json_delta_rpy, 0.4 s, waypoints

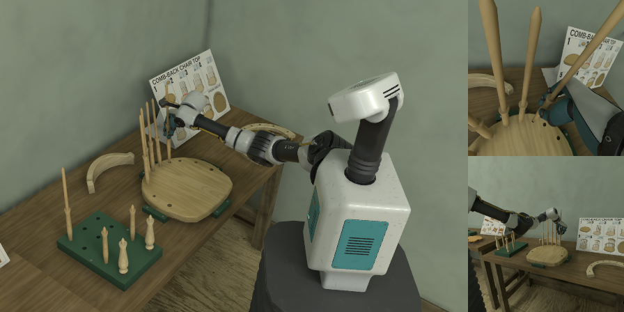R 485 -702 165, 22 12 -97, 31 -95 -4, 5, tips 15 35 124, 24 52 126, 6 57 125, -10 43 56, -22 42 51. Base. Camera 348 838 1244, -6 -80 -60, -99 -1 12

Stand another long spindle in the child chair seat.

{"arm": {"position": {"x": -1.6, "y": 0.9, "z": -18.6}, "rotation": {"roll": -0.1, "pitch": 0.0, "yaw": 0.0}, "grip": 0.00, "thumb": {"thumb_x": 1.3, "thumb_y": 14.8, "thumb_z": -5.0}, "index": {"index_x": -1.9, "index_y": -6.2, "index_z": -2.3}, "middle": {"middle_x": -0.5, "middle_y": -9.0, "middle_z": -4.1}, "ring": {"ring_x": -0.3, "ring_y": -0.5, "ring_z": -0.1}, "little": {"little_x": 0.7, "little_y": -0.8, "little_z": 0.4}}}
